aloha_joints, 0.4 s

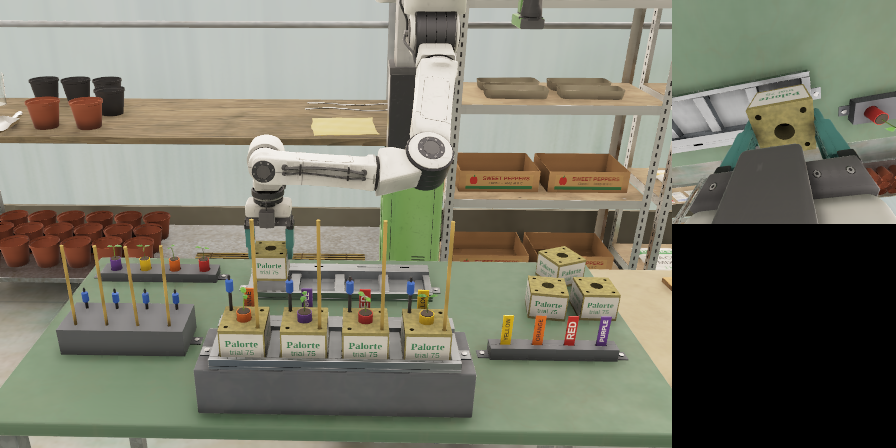R joints -2 54 84 90 -54 -95 -86, 632 -360 93, 0 0 -100, 2 -100 0, 75. Torso joints 583. Base. Camera 1905 -155 738, -91 -4 -41, -5 100 0
[-0.028, 0.949, 1.465, 1.569, -0.942, -1.658, -1.500, 0.79, 0.583, 0.000, 0.000, 0.000]

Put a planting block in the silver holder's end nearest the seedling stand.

[-0.038, 0.942, 1.470, 1.556, -0.934, -1.646, -1.483, 0.76, 0.583, 0.000, 0.000, 0.000]
